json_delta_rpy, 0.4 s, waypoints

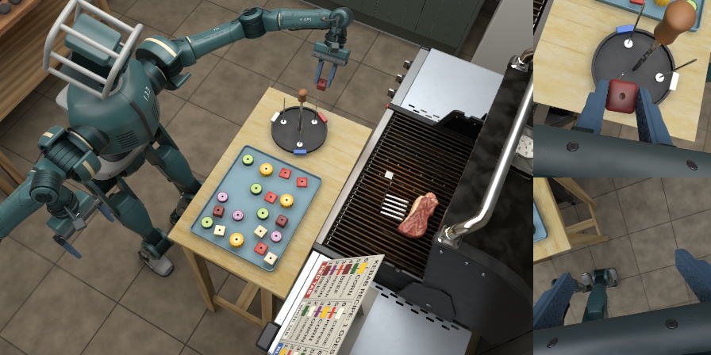R 303 -361 285, 29 -1 -96, 0 -100 1, 110. L 502 470 194, 10 -56 -82, -99 -17 0, 30. Base. Camera 943 -515 1453, -27 40 -87, 83 56 0

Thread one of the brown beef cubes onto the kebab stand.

{"right": {"position": {"x": 0.1, "y": -0.1, "z": 0.1}, "rotation": {"roll": 0.1, "pitch": 0.6, "yaw": -0.2}}, "left": {"position": {"x": 4.9, "y": -28.8, "z": -2.7}, "rotation": {"roll": 0.0, "pitch": 0.0, "yaw": -0.1}, "grip": 0.23}, "base": {"forward": 0.1, "left": 0.1, "turn_left": 0.0}}
